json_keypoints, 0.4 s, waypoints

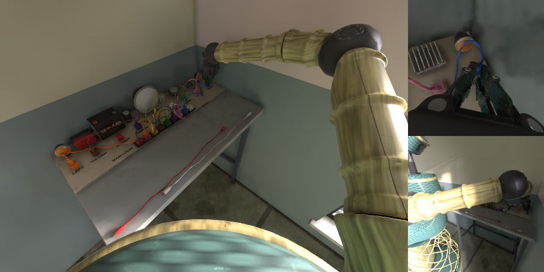R 1034 9 76, 57 11 -82, 18 -98 -1, 11. Base. Camera 130 2 566, 68 2 -74, 3 -100 0
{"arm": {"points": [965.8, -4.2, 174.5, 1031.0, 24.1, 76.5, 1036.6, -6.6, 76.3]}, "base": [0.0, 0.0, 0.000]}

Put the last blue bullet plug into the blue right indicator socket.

{"arm": {"points": [964.3, -4.6, 153.0, 1031.2, 18.3, 55.5, 1034.8, -1.8, 55.4]}}
